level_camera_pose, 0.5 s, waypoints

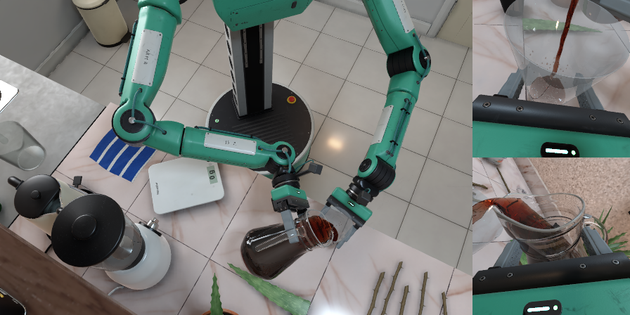R 93 859 189, 20 7 -98, -48 -86 -16, 84. L 178 985 226, -60 46 -65, -73 0 68, 72. Camera 1046, -6 90 43, 100 7 0
R523715297520507402452414484084 L545746307440546435427500568072

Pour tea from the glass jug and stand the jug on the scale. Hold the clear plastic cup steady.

R523713297520505402456411487076 L545746307439546435427501569070
